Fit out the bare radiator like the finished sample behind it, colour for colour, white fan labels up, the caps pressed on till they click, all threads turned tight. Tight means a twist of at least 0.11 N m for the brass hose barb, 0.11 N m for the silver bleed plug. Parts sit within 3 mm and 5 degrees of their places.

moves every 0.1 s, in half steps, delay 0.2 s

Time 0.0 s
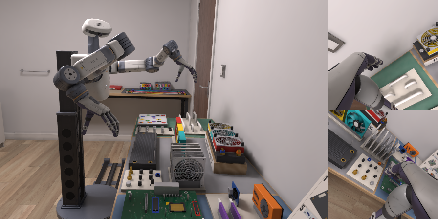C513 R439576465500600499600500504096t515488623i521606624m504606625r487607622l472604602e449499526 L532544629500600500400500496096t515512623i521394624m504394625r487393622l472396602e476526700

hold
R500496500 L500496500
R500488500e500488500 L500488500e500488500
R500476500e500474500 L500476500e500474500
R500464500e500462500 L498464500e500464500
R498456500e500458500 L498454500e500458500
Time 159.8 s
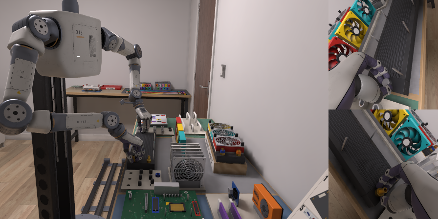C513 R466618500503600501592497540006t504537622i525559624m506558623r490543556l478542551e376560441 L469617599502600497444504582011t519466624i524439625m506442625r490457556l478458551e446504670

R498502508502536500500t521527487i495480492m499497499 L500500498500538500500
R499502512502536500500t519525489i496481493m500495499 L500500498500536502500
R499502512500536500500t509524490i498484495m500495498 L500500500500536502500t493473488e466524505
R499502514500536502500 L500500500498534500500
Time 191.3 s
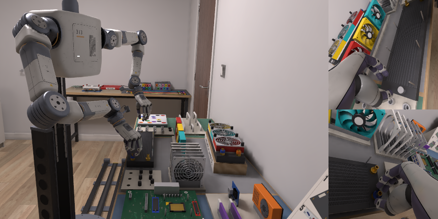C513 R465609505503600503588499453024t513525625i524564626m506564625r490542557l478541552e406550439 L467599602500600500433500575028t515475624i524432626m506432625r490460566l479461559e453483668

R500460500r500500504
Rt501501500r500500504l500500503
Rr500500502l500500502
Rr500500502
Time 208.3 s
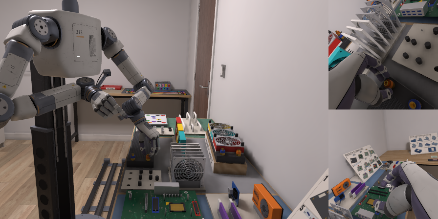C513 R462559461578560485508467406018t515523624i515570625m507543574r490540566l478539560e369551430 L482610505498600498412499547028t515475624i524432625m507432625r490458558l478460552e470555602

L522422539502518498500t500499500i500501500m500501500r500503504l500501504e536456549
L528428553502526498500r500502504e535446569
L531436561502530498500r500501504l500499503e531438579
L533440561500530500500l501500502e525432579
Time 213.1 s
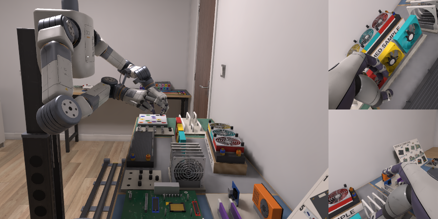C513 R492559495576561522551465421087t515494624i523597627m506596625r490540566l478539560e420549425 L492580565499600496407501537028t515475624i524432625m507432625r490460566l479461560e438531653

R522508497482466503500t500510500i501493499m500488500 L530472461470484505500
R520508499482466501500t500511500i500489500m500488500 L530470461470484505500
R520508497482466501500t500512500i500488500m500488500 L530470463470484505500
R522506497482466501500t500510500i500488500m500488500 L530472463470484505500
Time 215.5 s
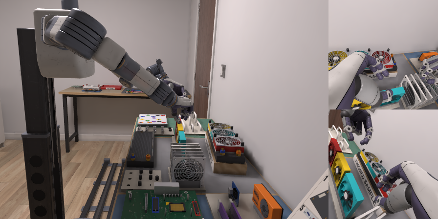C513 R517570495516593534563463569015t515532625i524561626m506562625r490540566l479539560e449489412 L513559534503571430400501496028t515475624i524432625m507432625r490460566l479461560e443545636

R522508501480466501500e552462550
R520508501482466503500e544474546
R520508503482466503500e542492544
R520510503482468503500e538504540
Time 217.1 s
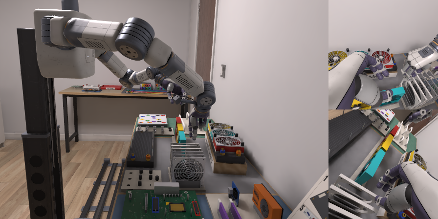C513 R529588495500600500496500600015t515532625i524561626m506562625r490540566l479539560e474495440 L513559534503571430400501496028t515475624i524432625m507432625r490460566l479461560e443545636

hold
hold
R500498498 L500498498
hold
hold
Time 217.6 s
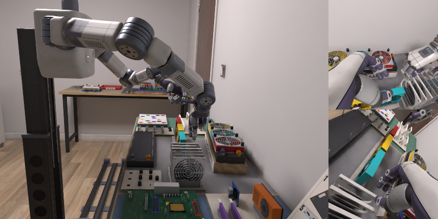C513 R529587495500600500497500600015t515532625i524561626m506562625r490540566l479539560e473495440 L513559534503571430400501496028t515475624i524432625m507432625r490460566l479461560e443545636

hold
Lt499502500i500495500m500499500
Lt499518502i501478500m500487501r500501505l500500502
Lt498538497i499457492m499465497r498488532l500499518
Lt499550487i497452485m498450488r495452548l496477541
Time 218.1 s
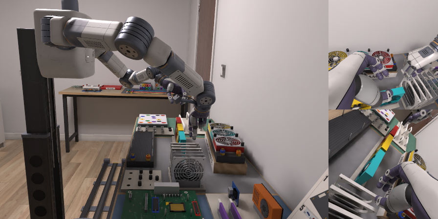C513 R529587495500600500497500600015t515532625i524561626m506562625r490540566l479539560e473495440 L513559534503571430400501496040t515480625i524423626m507428626r490461568l479461560e443545636

Lt500541481i497463482m498458485r496417531l492434535
Lt498524485m498477489r499430507l490418502
Lt501509492m499488492r502463492l492442482
Lt502503497i500498499r502484492l500479485
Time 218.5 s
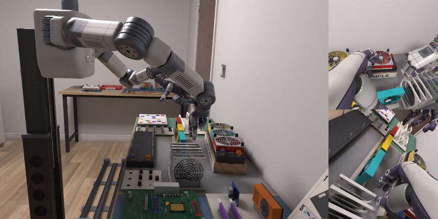C513 R529587495500600500497500600015t515532625i524561626m506562625r490540566l479539560e473495440 L513559534503571430400501496096t513533609i521372608m505376612r486386613l471399602e443545636

Lr501491495l501494494
R500512500 Ll501497496
R500528500
R500540502500500502500
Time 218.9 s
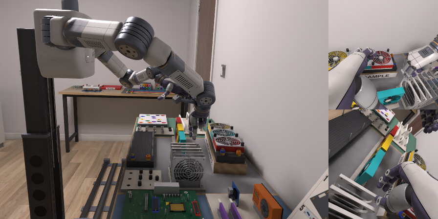C513 R529589495500600500497500600015t515532625i524561626m506562625r490540566l479539560e473495440 L513559534503571430400501496096t516536607i521370607m504370608r488370605l469376584e443545636

R500542502
R500530502
R500514500
L500500500
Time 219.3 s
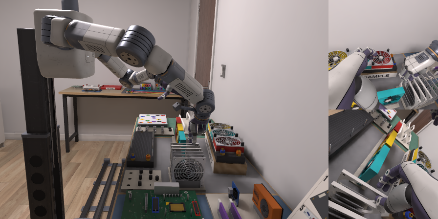C513 R529596495499600500497499600015t515532625i524561626m506562625r490540566l479539560e474501443 L513559534503571430400501496096t516536607i521370607m504370608r488370605l469375583e443545636

hold
Rt500502500i500498500 Lt500499501i500501501m500501501r500501500l500500501
Rt500506500i500494500m500496501
hold
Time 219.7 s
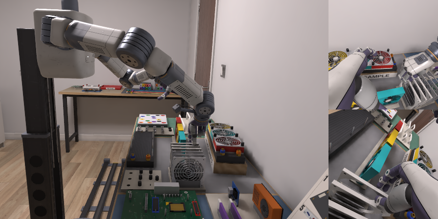C513 R529596495499600500497500600014t515532625i524561626m506562625r490540566l479539560e474501443 L513559534503571430400501496096t516536607i521371607m504370608r488370605l469375583e443545636

Rt500505500i500494500m500495500
Rt500501500i500495500m500494500
Ri500499499m500494499 Ll500499499
Rm500494499
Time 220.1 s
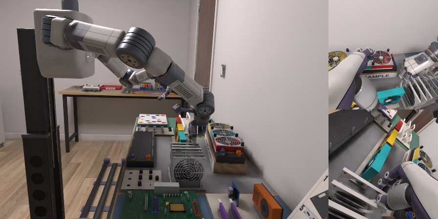C513 R529596495499600500497500600005t515536625i524555627m506556626r490540566l479539560e474501443 L513559534503571430400501496096t515535607i521371608m504371609r488371605l469376585e443545635

Rt501509498i499495499m500499499r500500499l500500499
Rt501516495i498491498m499497498r500500497l500500498
Rt502521492i497489496m499493496l500500497
Rm499492496r500500497
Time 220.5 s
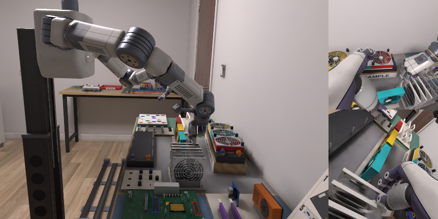C513 R529596495499600500497500600003t515537625i524554626m506555626r490540565l479539559e474501443 L513559534503571430400501496096t516535608i521371608m504371609r488371605l469376584e443545635

R500486500r500500497l501501497
R500462500i498489496r500500497
R500438498r500500497l501501498
R500424500r500500497l500500498
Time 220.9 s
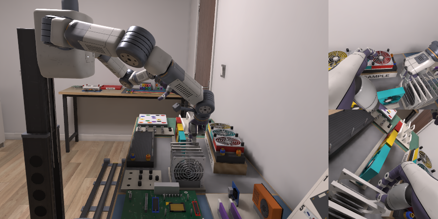C513 R529593495499600500497500600002t515538625i524554626m506555625r490540561l479540555e474499441 L513559534503571430400501496096t516535608i521371608m504371609r488371605l469376584e443545635

R498412504504500500500
R496404508510500502500r500501498l500500498
R495410512522500501500
R493428518532500501500 L500500500
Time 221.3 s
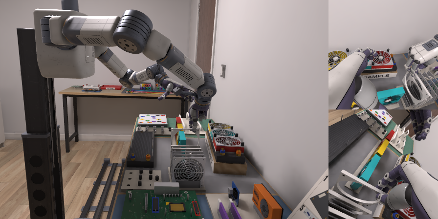C513 R529574496500600504497496600001t515538625i524554626m506555626r491540558l479540553e471488436 L513559534503571430400501496096t516535608i521371608m504371609r488371605l469376584e443545636

R489452518538500502500m500492496r499501499l500501499
R489464520538500502500
R491470522538500500500 L500488500
R491472524540500500500i497489496r500501499l500501499 L500466500
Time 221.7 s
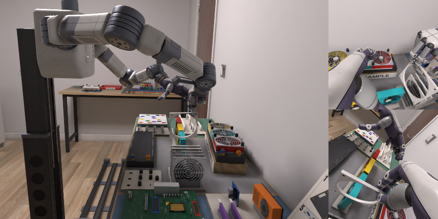C513 R527562501499596529497471596001t515538625i524554626m506555626r490541557l479541552e467490429 L513559534503571430400501496096t516535608i521371608m504371609r488371605l469376584e443545636

R489472522540500502500 L502460490
R489472520538500502500e490532492 L501470470
R489474522538500500500 L502494458
R491476522538500500500 L502518458
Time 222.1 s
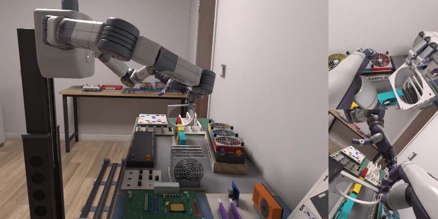C513 R525555507498584555498445584001t514538625i524553626m506555626r490542556l478542551e464498426 L513552531503571429400501496096t516535608i521371608m504371609r488371605l469376584e446543633

R493484516528500501500 L501524472
R496490510514500501500 L499512488
hold
hold
